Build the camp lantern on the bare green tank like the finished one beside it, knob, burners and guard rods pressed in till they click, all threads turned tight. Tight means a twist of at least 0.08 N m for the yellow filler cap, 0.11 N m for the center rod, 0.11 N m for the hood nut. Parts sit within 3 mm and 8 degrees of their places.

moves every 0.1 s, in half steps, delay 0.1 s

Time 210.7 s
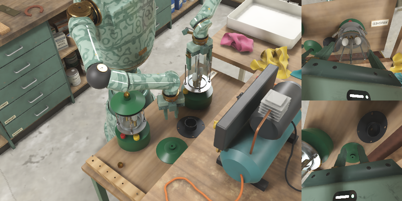C547 R505773482500600500598500519034e441690463 L539745537500600500586500551100e566668601

L500508500
L500508500
L500508500
L498510501
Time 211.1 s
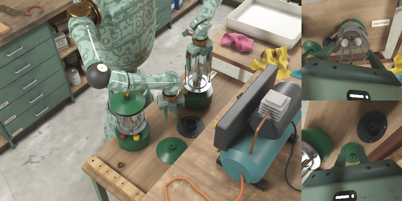C547 R505773482500600500598500519034e441690463 L539747537500600500586500551100e566670601

L498510501
L498510501
hold
L498502501
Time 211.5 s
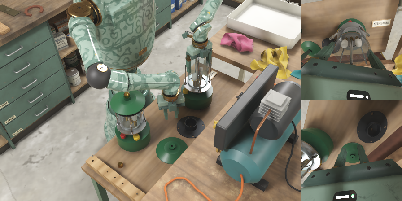C547 R505773482500600500598500519034e441690463 L539749537500600500586500551100e566671601

hold
hold
hold
Re509480498
R501500502e523460500
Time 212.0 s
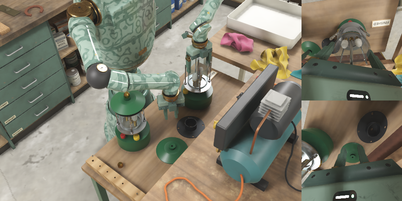C547 R505773482500600500598500519034e442689463 L539750537500600500586500551100e566671600

Re527446502
Re529444505
Re529444508
Re532446513
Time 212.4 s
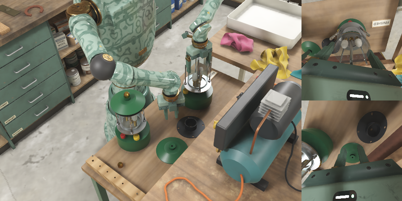C547 R505773482500600500598500519034e448678464 L539750537500600500586500551100e566671600

Re531454514
hold
hold
hold
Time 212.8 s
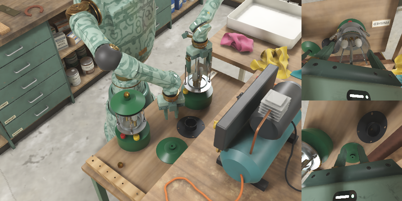C547 R505773482500600500598500519034e452672466 L539749537500600500586500551100e566671600

L500498500500500500500
hold
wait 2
R523504510500500500514e512520506 L498498501500500500510
R550512520500500500540e530534517 L498496501
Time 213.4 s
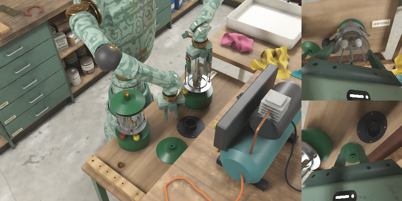C547 R507774483500600500598500519047e453673466 L539749537500600500586500551100e566671600

R581522531500500500529 L500480500
R599532538500500497511 L501456502
R585548536 L502424503
R557562525 L506400508
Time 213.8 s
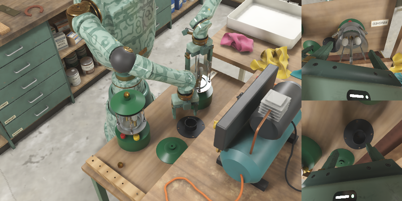C547 R523779489500600500598500519084e464681473 L539743537500600500586500551110e566668601

R528558511 L520394523
R510542503 L540406540500500500500
R501522502 L564438562
L582472576
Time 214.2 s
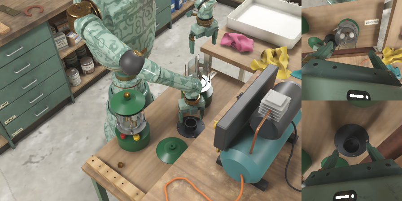C547 R528790491500600500598500519084e471691481 L545723543500600500586500551110e567656609

L590500582
L590516582
L589522581
L586522578
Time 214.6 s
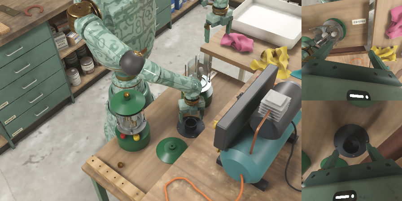C547 R528790491501600500598499519084e471692481 L564723559500600500586500551110e570658629

L576520570
L565516559
L545512543
L529508528
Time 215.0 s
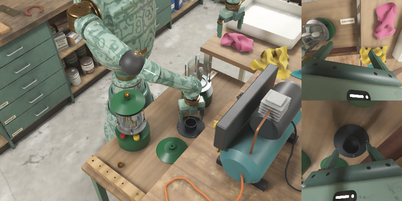C547 R528790491501600500598499519084e471692481 L579727573499600500586501551110e569664644

L514504512
hold
L500500500
hold
R500502500
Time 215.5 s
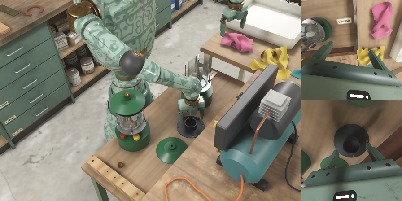C547 R528790491501600500598499519084e471692481 L582728575500600500586500551110e569665646

R499518498
R499536498
R499540498
R498534501
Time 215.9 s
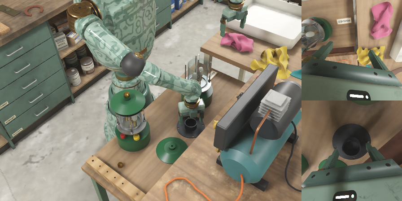C547 R528795490500600500598500519084e471695483 L582728576500600500586500551110e569665646

R500518500
R500506500
hold
R498500501500500500460
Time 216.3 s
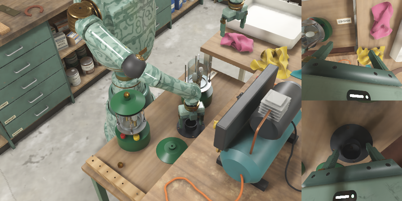C547 R528799490501600500598499519084e471699485 L582728576500600500586500551110e569665646

R498498501500500500460
R497498500500500500460
R499498498500500500460
R500498500500500500490
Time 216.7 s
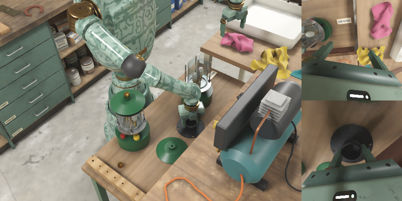C547 R528799490500600500598500519056e471699485 L582728576500600500586500551110e569665646

R500498500500500500490
R500498500500500500490
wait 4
R498476501
R498448501
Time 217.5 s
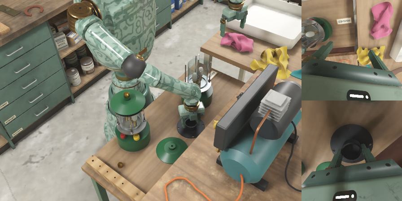C547 R528799490500600500598500519056e471699485 L582728576500600500586500551110e569665646

R500414500
R500392500
R500376500
R498372501
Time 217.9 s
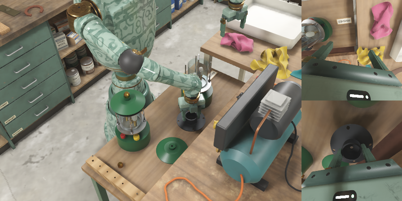C547 R528783490501600500598499519056e469687479 L582728575500600500586500551110e569665646

R498372501
R500372503
R502372509
R503374520
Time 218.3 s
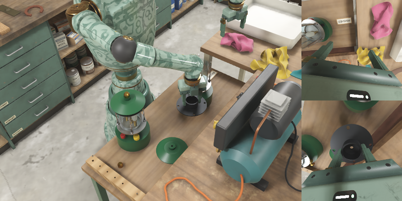C547 R528757490501600500598499519056e465669474 L582728576500600500586500551110e569665646

R509380538
R515390559
R520404580
R521418594
